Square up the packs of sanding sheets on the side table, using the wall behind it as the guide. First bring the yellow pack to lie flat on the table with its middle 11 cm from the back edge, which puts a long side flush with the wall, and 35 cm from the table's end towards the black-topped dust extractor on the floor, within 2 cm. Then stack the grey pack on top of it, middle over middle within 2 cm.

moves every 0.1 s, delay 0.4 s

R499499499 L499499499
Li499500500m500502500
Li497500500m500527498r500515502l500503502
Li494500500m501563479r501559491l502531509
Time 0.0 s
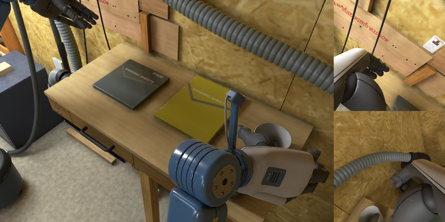C547 R560628341527557578591511461136t521485675i530648677m506649678r482650673l460647646e490678238 L427633491581555480500466406136t521515675i530352677m506351678r482350673l460353646e305669438

Li493500499m502576446r502583458l509576494
Lm503554440r503569425l510585454
Lm502522458r502531435l506553436
Lm501505484l501513452
Lm500502491r501500492l500499479
Li500499500m500500493r501500497l501499493
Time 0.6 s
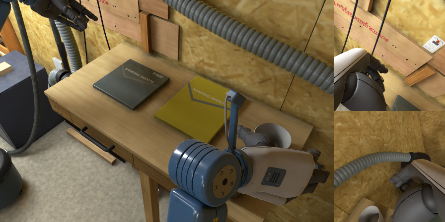C547 R560628341527557578591511461136t521485675i530648677m506649678r482650673l460647646e490678238 L427633490581555480500466406109t521516675i524353677m507417653r483412660l464393655e305669438

L503500498501501501500t500497501l501500496
L509502496503503504500t500495501
L519504494506507508500t500496501
L527507491508509512500
L532508489509510513500
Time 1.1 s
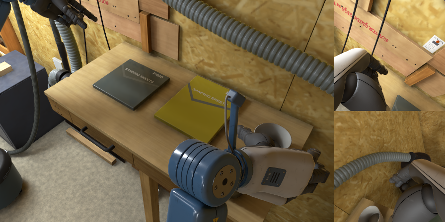C547 R560628341527557578591511461136t521485675i530648677m506649678r482650673l460647646e490678238 L427633490581556480500466406097t521516675i522356678m509439606r486443594l470445587e305669438

L534509488509511513500
L534509488509511513500
L535508487509511514500
L535508487509511514500
L536509487509511513500
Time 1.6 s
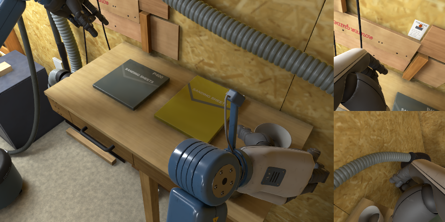C547 R560628342527557577591511461136t521485675i530648677m506649678r482650673l460647646e490678239 L439637487567571477492477403093t522511676i522356678m509438605r486443593l470445585e312663445

L536510487509511513500
L536510487510510513500
L536509486510510513500
L536510486509511513500
L536510486509511513500
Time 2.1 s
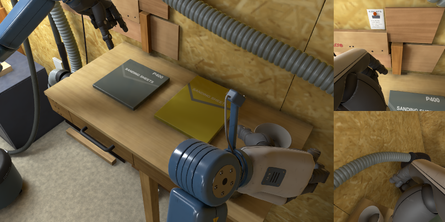C547 R560628341527557577591511461136t521485675i530648677m506649678r482650673l460647646e490678239 L456643481542588479477488404093t521511676i522356678m509438605r486443593l470445585e330655453

L536511487509511512500
L536511486509511512500
L535511486509511512500
L534511485510511513500e541481494
L533511486510511513500
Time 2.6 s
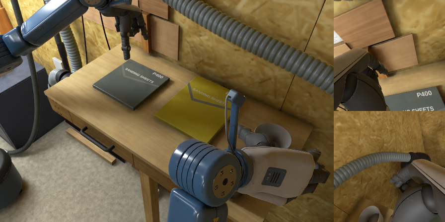C547 R560628341527557577591511461136t521485675i530648677m506649678r482650673l460647646e490678238 L474649475515598488460495408093t521511676i522356678m509438605r486443593l470445585e351646455

L533511486509511512500
L532512486509511512500
L531512487509511512500
L530512487509511512500
L529512487509511512500
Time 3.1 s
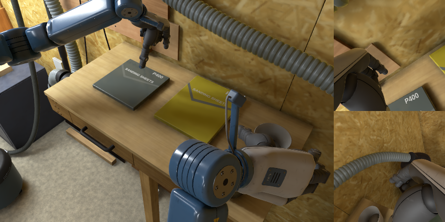C547 R560628341527557577591511461136t521485675i530648677m506649678r482650673l460647646e490678238 L491656469489599504444498417093t521511676i522356678m509438605r486443593l470445585e372637453

L529513487510511512500
L527513487509512512500
L526513487509512512500
L524513488509512512500e533488476
L523513488509512512500e530489475
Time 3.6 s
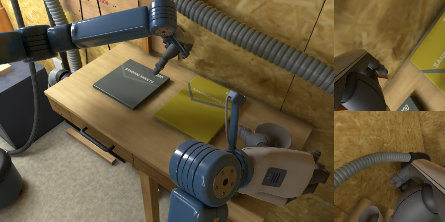C547 R560628341527557577591511461136t521485675i530648677m506649678r482650673l460647646e490678238 L506662464468592523430494429093t521511676i522356678m509438605r486443593l470445585e392629446

L518512490508510510500e525492477
L513509492506508507500
L507505496504505504500i499497499
hold
L499500500500501499500i499495498
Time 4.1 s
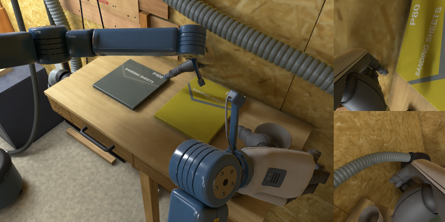C547 R560628341527557578591511461136t521485675i530648677m506649678r482650673l460647646e490678239 L518667459454577545419485443092t521511676i522358678m509438605r486443593l470445585e409622434

Li500494498
Li500493498
L499504500i500493498
L499512499i500492498
L499517499499501499500
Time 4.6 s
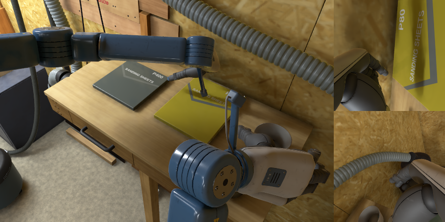C547 R560628341527557578591511461136t521485675i530648677m506649678r482650673l460647646e490678239 L521669458453572551417483447091t522511676i521360678m509438605r486443593l470445585e413621429

L498518499i500492497
L493513500500501499500i501492497
L487507498500502499500i501492497
L477504496499504500500i502494498
R498498500 L467503493499506501500i502500500
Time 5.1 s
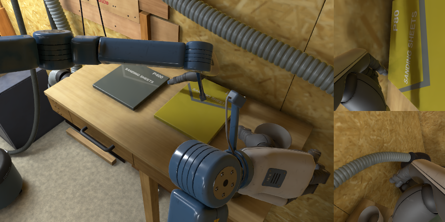C547 R560628341527557578591511461136t521485675i530648677m506649678r482650673l460647646e490678239 L521673457453572551417483447091t522511676i521359678m509438605r486443593l470445585e413623429

L459502489499508501500i503508503
L455501486499508502500i503512504e464510526
L455501483498508502500i503514505e466508523
L457501482498508503500i503514504e467507520
L458502481498509503500i503513504e468508517
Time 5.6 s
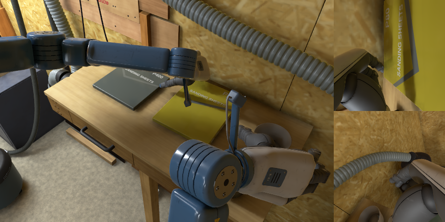C547 R560628341526557578591511461136t521485675i530648677m506649678r482650673l460647646e490678239 L513676455460572556412486454096t522511676i520349674m509438605r486443593l470445585e404629436

L459503479498509503500i503511503e470508514
L461503478498508503500i503509502e474505512
L465503478499508503500e478505509
L471503481499507504500
L478503486498505504500i503503501
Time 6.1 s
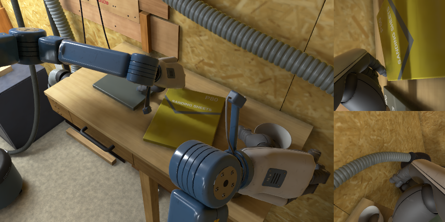C547 R560628341526557578591511461136t521485675i530648677m506649678r482650673l460647646e490678238 L493676447471572562405487470089t521511676i521364679m509438605r486443593l470445585e383633449

L486503491i504502501
L493503496498500503500
Li504503501
Li504502501
hold
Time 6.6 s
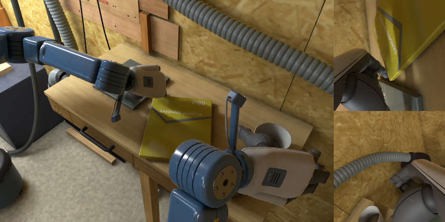C547 R560628341527557578591511461136t521485675i530648677m506649678r482650673l460647646e490678239 L480676438479572566402487483087t522511676i521367680m509438605r486443593l470445585e371635455

L498498498i505501500
L499489497i505500500
L501481491494503502500i504499500
L503476482489506500500i500496499
L504477471485508498500i497492498
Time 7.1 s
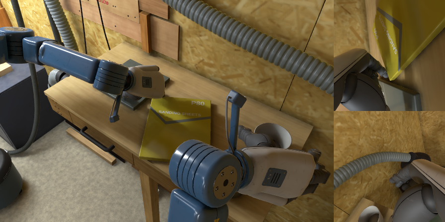C547 R560628341527557578591511461136t521485675i530648677m506649678r482650673l460647646e490678239 L480676437478572565403487482088t522511676i521366680m509438605r486443593l470445585e370636455

L505481462484508498500i496492498e506500497
L506485457485508498500i497494498
L507488454486507498500
L507492452486507498500
L507494452486507498500i500499500
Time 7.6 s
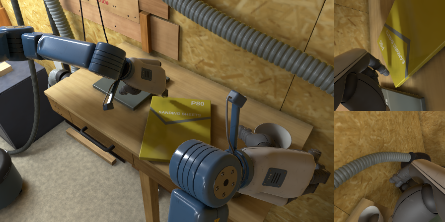C547 R560628341527557578591511461136t521485675i530648677m506649678r482650673l460647646e490678239 L482668428484582555401485493090t521511676i524361679m509438605r486443593l470445585e371634455

L507496453487506498500
L506498452487506498500
L507501452486507498500
L507503453486507498500
L507507455485507497500e505519485
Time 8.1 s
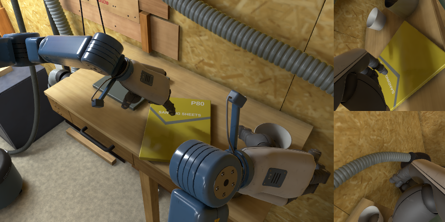C547 R560628341527557578591511461136t521485675i530648677m506649678r482650673l460647646e490678239 L487664403492593536401488509093t521511676i521356677m509438605r486443593l470445585e377637451

L506510457484508497500
L504512466486507498500
L503510477489505498500
L501506488493503498500
L499503495
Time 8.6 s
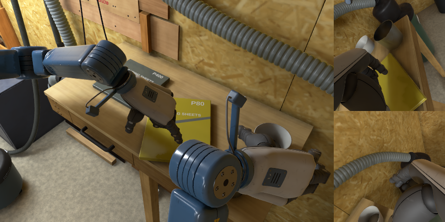C547 R560628341527557578591511461136t521485675i530648677m506649678r482650673l460647646e490678239 L492666378498599514403495524092t521511676i521356678m509438605r486443593l470445585e382646443

L498500500498500499500
hold
hold
L499505499
L500513498
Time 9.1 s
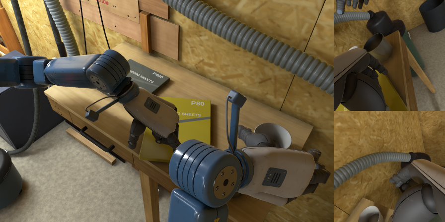C547 R560628341527557578591511461136t521485675i530648677m506649678r482650673l460647646e491678239 L493670368501600500405501531092t521511676i521356678m509438605r486443593l470445585e381653439

L501518499500500501500
L502517502
L509511505499498500500
L516505507498496500500
L526500509496492501500
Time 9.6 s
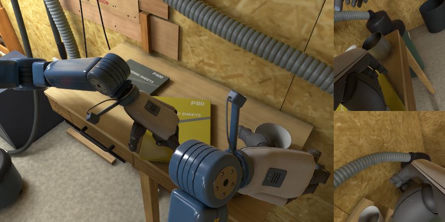C547 R560628341527557578591511461136t521485675i530648677m506649678r482650673l460647646e491678239 L494674368501600499405501531092t521511676i521356678m509438605r486443593l470445585e380654438

L534499510494488501500t500499500
L540499512493486501500
L542499514492484500500
L542498517492484499500
L541498518492484499500
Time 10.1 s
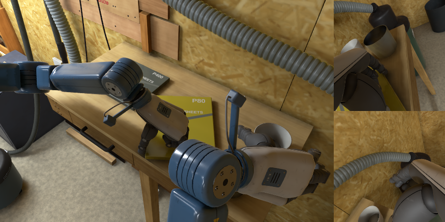C547 R560628341527557578591511461136t521485675i530648677m506649678r482650673l460647646e491678239 L502678371499600495403500523093t522512676i522357678m509438605r486443593l470445585e382656436

L540498521492484498500
L538499522492484497500t499499501
L536499524492484497500
L534499525493484497500
L532499527493483496500e512496491
